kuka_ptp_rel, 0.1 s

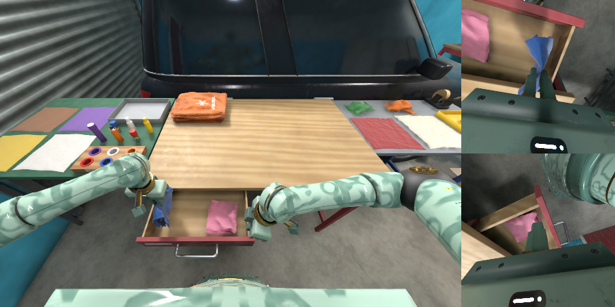R joints 67 35 -102 125 75 -80 38, 291 -64 842, 0 24 -97, -98 17 4, 0. L joints 42 55 -60 118 91 -107 89, 372 263 856, 0 0 -100, 0 100 0, 9. Torso joints 362. Base. Head 0 49. Camera 136 0 1396, 66 0 -75, 0 -100 0

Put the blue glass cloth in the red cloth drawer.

L: PTP_REL {A1 -0.37, A2 -0.34, A3 -0.11, A4 -0.66, A5 -0.77, A6 0.61, A7 -0.56}
L: GRIP(4.5)
